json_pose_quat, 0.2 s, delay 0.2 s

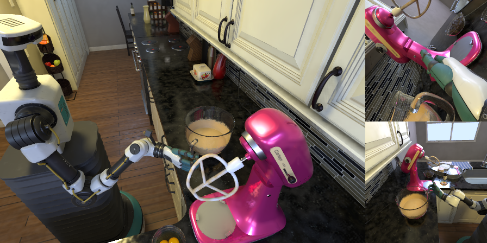R 583 -275 144, 99 1 11, 2 -100 -9, 0, tips 65 96 80, 23 80 105, 5 84 111, -13 78 106, -31 68 91. Camera 381 -794 730, 21 76 -62, 96 -27 0
{"arm": {"position": [0.583, -0.275, 0.144], "rotation": [0.038, -0.667, 0.027, -0.744], "gripper": 0.000, "thumb": [0.065, 0.096, 0.080], "index": [0.023, 0.080, 0.105], "middle": [0.005, 0.084, 0.111], "ring": [-0.013, 0.078, 0.106], "little": [-0.031, 0.068, 0.091]}}

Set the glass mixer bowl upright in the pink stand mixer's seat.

{"arm": {"position": [0.592, -0.262, 0.136], "ring": [-0.014, 0.079, 0.106]}}
